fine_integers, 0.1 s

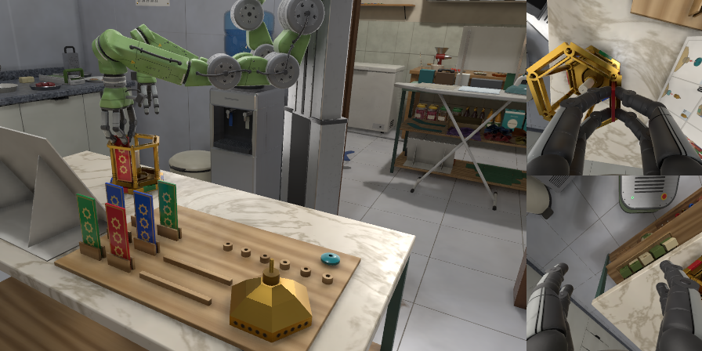R 452 -285 1000, 0 0 -100, 0 100 0, 126, tips 18 -74 147, 18 74 147, -18 74 147, -18 -74 147. L 598 92 989, -1 0 -100, 69 72 -1, 0, tips 18 6 146, 18 -9 146, -18 -8 146, -18 7 146. Base. Camera 716 1288 1315, -41 -84 -35, -90 43 3
45160,-28484,100043,-2,-31397,-11,12610,1843,-7383,14668,1842,7365,14673,-1842,7366,14673,-1842,-7365,14673,59822,9201,98942,-11632,-29092,122,0,1804,592,14614,1842,-918,14618,-1842,-837,14598,-1842,676,14616,0,0,0

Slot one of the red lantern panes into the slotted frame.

45136,-28494,100052,-3,-31402,1,12610,1843,-7381,14669,1842,7362,14675,-1842,7362,14675,-1842,-7362,14675,59746,9159,98470,-11649,-29138,97,0,1803,-967,13742,1842,1429,13470,-1842,1310,13454,-1842,-1410,13437,-13,-2,-1
